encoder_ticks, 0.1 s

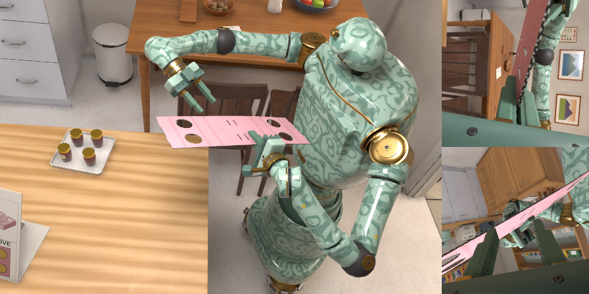R joints 96 26 -66 58 -82 123 69, 521 -79 396, -47 76 -45, -87 -48 10, 45. L joints 54 44 -32 123 127 -64 64, 421 54 373, 5 -98 -21, -24 -22 95, 2. Torso joints 307. Base. Camera 860 709 1225, -30 -57 -76, -93 34 11
3143,2338,1294,2713,1113,3452,2834,45,2665,2548,1684,3449,3490,1325,2771,2,307,0,0,2048

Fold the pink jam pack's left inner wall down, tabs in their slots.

3118,2340,1341,2643,1174,3417,2992,45,2614,2535,1709,3476,3480,1354,2713,0,307,0,0,2048
